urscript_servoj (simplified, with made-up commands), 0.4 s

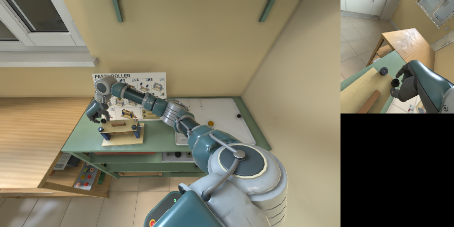R joints 57 19 -45 76 68 -78 -32, 622 3 125, 0 -2 -100, 36 93 -2, 19, tips 15 23 124, 15 71 126, 7 43 73, -10 41 65, -21 39 58. Torso joints 721. Base. Head -39 50. Camera 114 -52 618, 50 -40 -77, -63 -78 0
servoj([0.9911, 0.3391, -0.7911, 1.3226, 1.1813, -1.3531, -0.5510])
rq_move(204)
set_thumb([0.015, 0.023, 0.124])
set_index([0.015, 0.071, 0.126])
set_middle([0.007, 0.043, 0.073])
set_ring([-0.010, 0.041, 0.065])
set_little([-0.021, 0.039, 0.058])
set_torso([0.721])
set_base([0.000, 0.000, 0.0000])
set_head([-0.6801, 0.8744])

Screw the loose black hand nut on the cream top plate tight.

servoj([1.1506, 0.1996, -0.8221, 0.9054, 1.4432, -1.6198, -1.3123])
rq_move(234)
set_thumb([0.015, 0.029, 0.124])
set_index([0.015, 0.061, 0.125])
set_middle([0.006, 0.044, 0.074])
set_ring([-0.009, 0.040, 0.066])
set_little([-0.021, 0.039, 0.060])
